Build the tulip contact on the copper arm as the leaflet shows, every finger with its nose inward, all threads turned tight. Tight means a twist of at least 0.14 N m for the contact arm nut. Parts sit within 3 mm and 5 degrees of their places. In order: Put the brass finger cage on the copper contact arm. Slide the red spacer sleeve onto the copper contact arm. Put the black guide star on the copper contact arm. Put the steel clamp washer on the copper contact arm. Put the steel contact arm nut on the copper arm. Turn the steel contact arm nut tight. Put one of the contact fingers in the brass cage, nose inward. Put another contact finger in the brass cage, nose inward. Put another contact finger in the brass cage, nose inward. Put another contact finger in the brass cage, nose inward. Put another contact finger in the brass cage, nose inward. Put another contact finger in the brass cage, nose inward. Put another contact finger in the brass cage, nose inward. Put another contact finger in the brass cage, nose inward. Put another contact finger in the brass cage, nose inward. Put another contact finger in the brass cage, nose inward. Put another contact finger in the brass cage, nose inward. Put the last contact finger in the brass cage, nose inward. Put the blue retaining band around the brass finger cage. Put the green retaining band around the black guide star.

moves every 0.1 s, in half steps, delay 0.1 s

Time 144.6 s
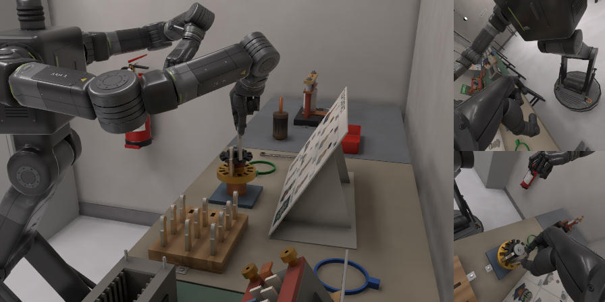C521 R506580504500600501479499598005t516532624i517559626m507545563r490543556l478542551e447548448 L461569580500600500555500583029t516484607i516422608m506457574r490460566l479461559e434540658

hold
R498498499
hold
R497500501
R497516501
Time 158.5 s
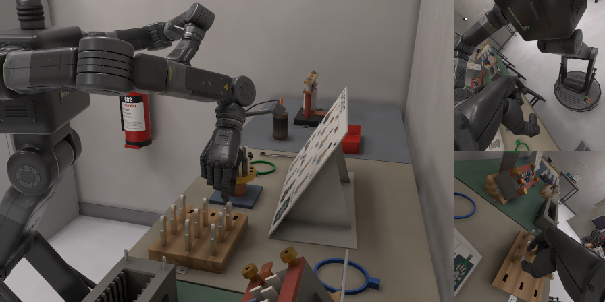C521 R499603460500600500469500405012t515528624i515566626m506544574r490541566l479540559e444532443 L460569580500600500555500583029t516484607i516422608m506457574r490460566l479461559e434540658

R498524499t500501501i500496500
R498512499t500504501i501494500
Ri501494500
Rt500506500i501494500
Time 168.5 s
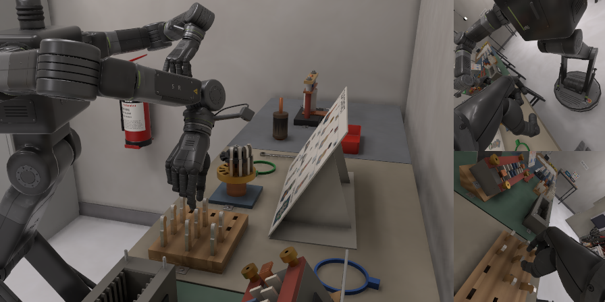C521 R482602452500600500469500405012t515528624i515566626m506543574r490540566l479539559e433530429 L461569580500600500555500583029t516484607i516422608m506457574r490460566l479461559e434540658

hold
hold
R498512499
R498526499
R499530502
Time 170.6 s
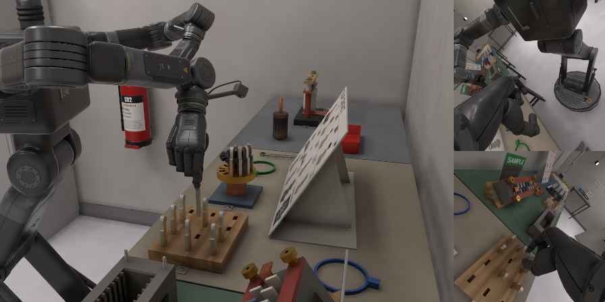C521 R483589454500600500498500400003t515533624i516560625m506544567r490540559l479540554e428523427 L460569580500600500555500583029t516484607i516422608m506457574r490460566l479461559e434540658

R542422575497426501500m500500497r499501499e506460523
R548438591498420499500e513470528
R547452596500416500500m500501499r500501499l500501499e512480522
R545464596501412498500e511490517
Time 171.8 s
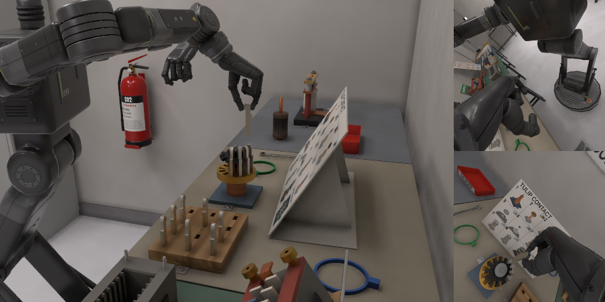C521 R511569511503600499600497508004t515533624i516560625m506545563r489543556l478542551e440517443 L461569580500600500555500583029t516484607i516422608m506457574r490460566l479461559e434540658

R501548506
R497528498
Rt503517494r500501500
R497500498
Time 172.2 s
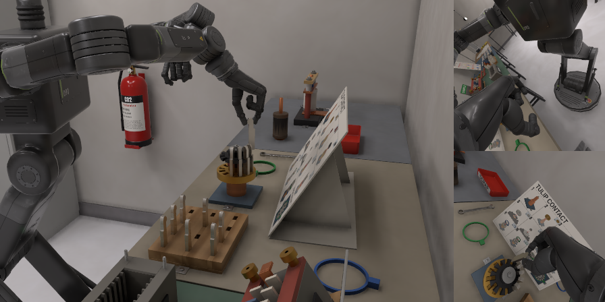C521 R513579515503600500598497519004t515533624i516560625m506545563r489543556l478542551e442522444 L461569580500600500555500583029t516484607i516422608m506457574r490460566l479461559e434540658

hold
hold
R499498497
R498500496
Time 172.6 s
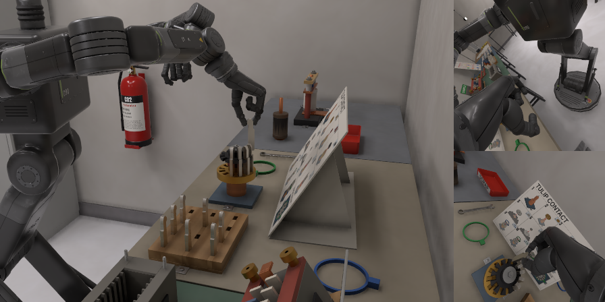C521 R513579515503600501598497519004t516534624i516560625m506545563r490543556l478542551e442522444 L461569580500600500555500583029t516484607i516422608m506457574r490460566l479461559e434540658

R496504495500498500500
R496510495
R498514496
R497510498
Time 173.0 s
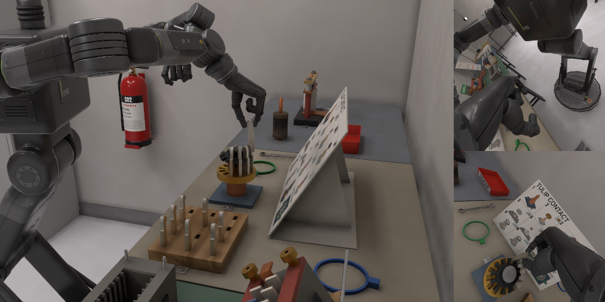C521 R513580514503600500598497519004t516534624i516560625m506545563r490543556l478542551e442523443 L461569580500600500555500583029t516484607i516422608m506457574r490460566l479461559e434540658

hold
hold
hold
hold
hold
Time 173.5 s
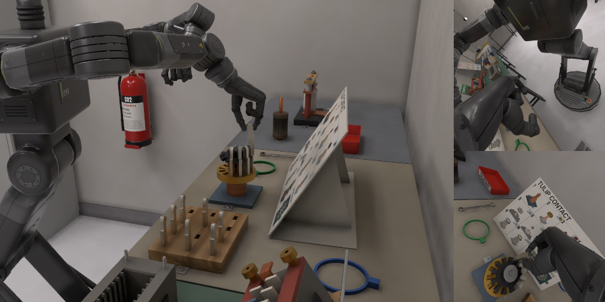C521 R512582514503600501598497519004t516534624i516560625m506545563r490543556l478542551e442524443 L461569580500600500555500583029t516484607i516422608m506457574r490460566l479461559e434540658

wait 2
R496516499
R494534501
R494540498
R496532499
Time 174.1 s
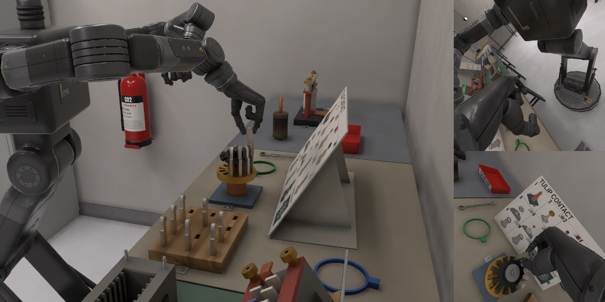C521 R512586514503600500598497519004t516534624i516560625m506545563r490543556l478542551e443526443 L460569580500600500555500583029t516484607i516422608m506457574r490460566l479461559e434540658

R497526498e503510502
R497520498t502513496i502488496e504506505
Rt500504499i500496499e500500500
R497502501t500499500i500501500
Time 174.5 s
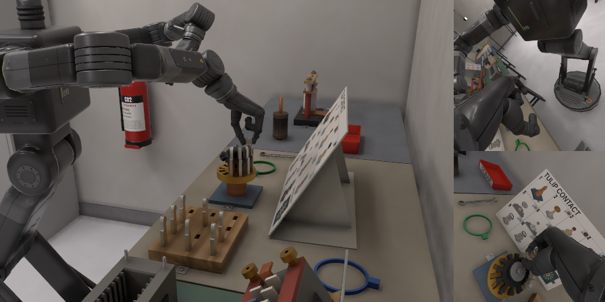C521 R512592514503600501598497519004t516533624i516560625m506545563r490543556l478542551e443529443 L461569580500600500555500583029t516484607i516422608m506457574r490460566l479461559e434540658

Rt500499500i500501500
Rt500498500i500501500
Ri500501500
hold
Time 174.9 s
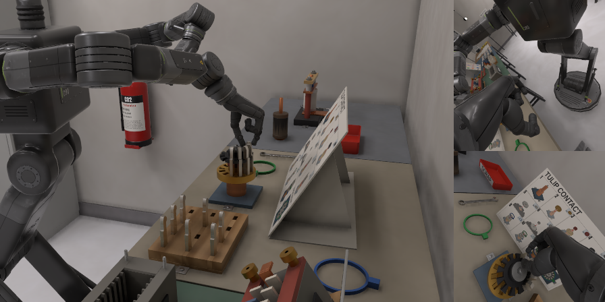C521 R512593514503600501598497519007t516532624i516562626m506545563r490543556l478542551e444529444 L461569580500600500555500583029t516484607i516422608m506457574r490460566l479461559e434540658

Rt500499500m500499505r500500503l500500503
Ri499501500m500499504r500498506l501498505
Rt499499500m500500507r501496505l500499503
R497494498t499498500i499502500m500500505r500498505l501498504
R497480498m500500505r500499504l501499504
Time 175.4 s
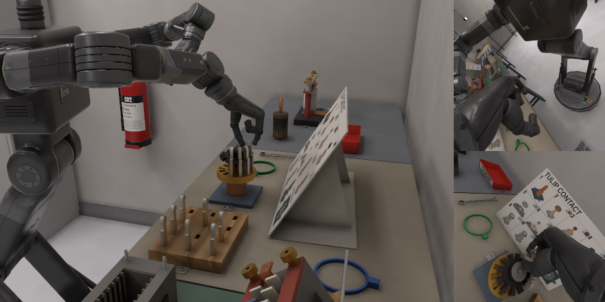C521 R512593514503600501598497519009t516530624i516564626m506544568r490541561l478540555e444529444 L461569580500600500555500583029t516484607i516422608m506457574r490460566l479461559e434540658

R498464496500506500500t500498500r500501503l501499503
R493452481500530500500m500500502r500500502l500500502
R487452461500558500500m500500502
R480472425500580500500e489470495
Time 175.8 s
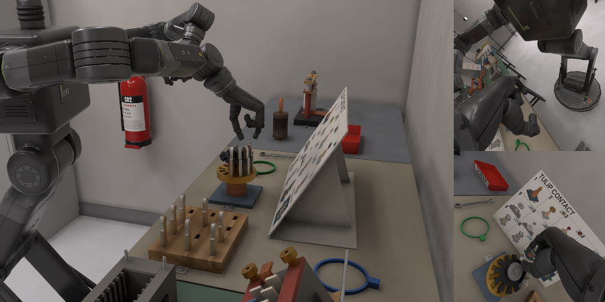C521 R511586513503600500599497511012t515528624i515566626m507543573r490540565l479539559e443526443 L461569580500600500555500583029t516484607i516422608m506457574r490460566l479461559e434540658

R472500396501588503500e485484483
R470518378501592503500e485500476
R469524375501592503500e486506477
R467526371499594502500
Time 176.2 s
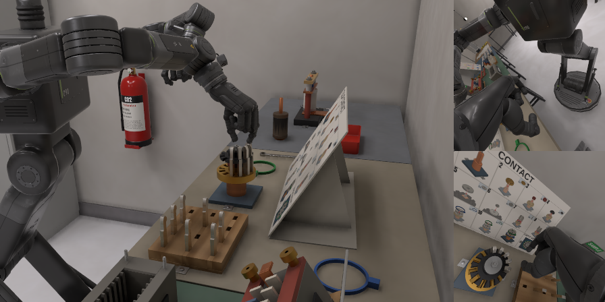C521 R507584493502600500588498452012t515528624i515566626m507543574r490540566l478539559e440522440 L460569580500600500555500583029t516484607i516422608m506457574r490460566l479461559e434540658

R468526374499592502500
R468526374501594503500
R467528375501594503500e488522478
R471538390501592503500e494524487
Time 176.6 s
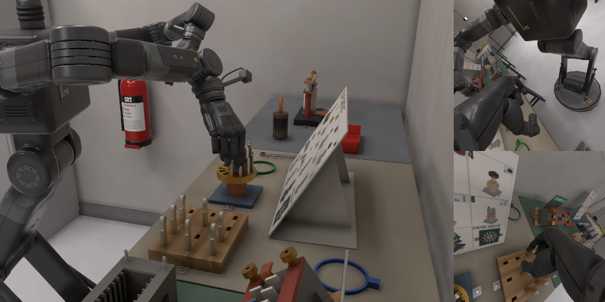C521 R500590467501600500538499407012t515528624i515566626m507543574r490540566l478539559e436526434 L461569580500600500555500583029t516484607i516422608m506457574r490460566l479461559e434540658

R478548414500584500500e503534495
R485548447500564500500e511534505
R492540476500544500500
R496524495499522502500
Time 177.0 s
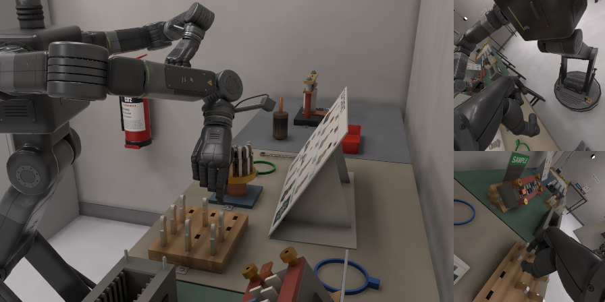C521 R495599448501600500479500402012t515528624i515566626m507543574r490540566l478539559e436532432 L461569580500600500555500583029t516484607i516422608m506457574r490460566l479461559e434540658

hold
hold
hold
R497512501501500498500
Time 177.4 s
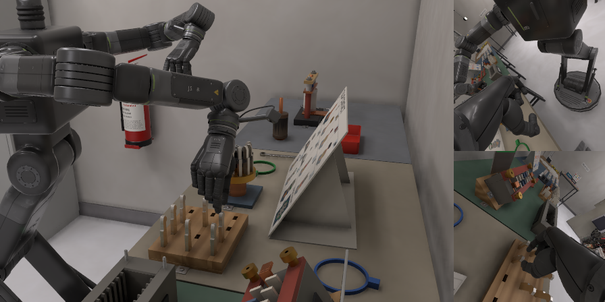C521 R495602448500600500469500405012t515528624i515566626m507543574r490540566l478539559e437534434 L461569580500600500555500583029t516484607i516422608m506457574r490460566l479461559e434540658

R497526501501502498500
R498530499
R500524500t500502500i500496499
R497512501t500505500i501493500
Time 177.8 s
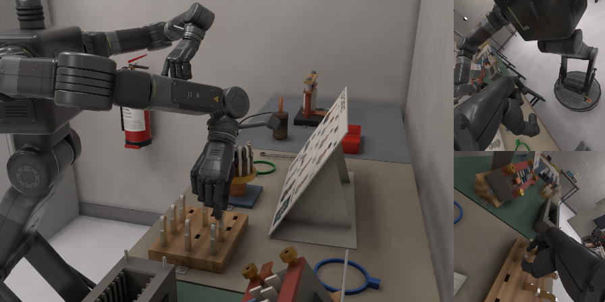C521 R495607448501600500469500405012t515528624i515566626m507543574r490540566l478539559e438536434 L461569580500600500555500583029t516484607i516422608m506457574r490460566l479461559e434540658

hold
R497498501t500504500i501495500
Rt500503499i500496498
Rt501509497i501490496m500500498r500501498l501500498
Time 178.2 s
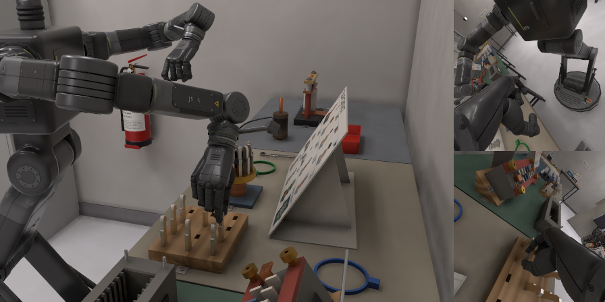C521 R495609448501600500469500405006t515531625i516560626m507543574r490540566l478539559e438537434 L460569580500600500555500583029t516484607i516422608m506457574r490460566l479461559e434540658

Rt501516495i502485494m500500497r500500497
Rt502517494i503484494m500500497r500500497l501500497
R497494501m500500497r500500497
R497474501t502516495m500500497r500500497l501500498
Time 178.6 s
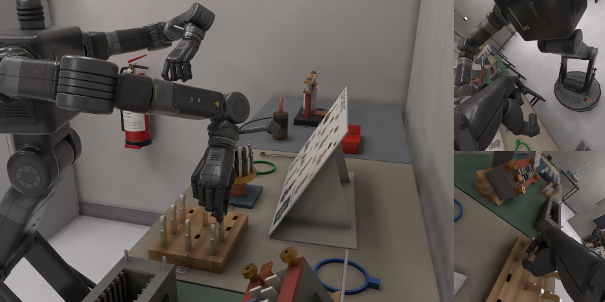C521 R495609448500600500469500405004t515532624i516559625m507544572r490540563l479539557e438537434 L461569580500600500555500583029t516484607i516422608m506457574r490460566l479461559e434540658

R499448502500494500500m500500497r500500497l500500498
R501420510500468500500m500500497r500500497l500500498e483454486
R502408525500436500500e474442481
R506408557498416499500m500500497r500501497l500501498e479446489
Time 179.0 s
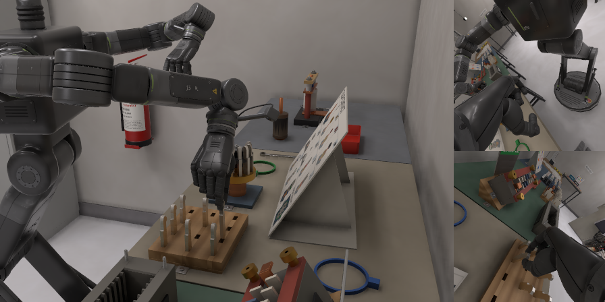C521 R495600449500600500478500403004t515532624i516559625m507544568r490540560l479539554e436532433 L461569580500600500555500583029t516484607i516422608m506457574r490460566l479461559e434540658

R511418586498408499500e487454498
R516430606498408499500m500500497l500501498e498462511
R519438613500410500500e503468517
R522442617500408500500m500501498r499501499l500501499e505474518
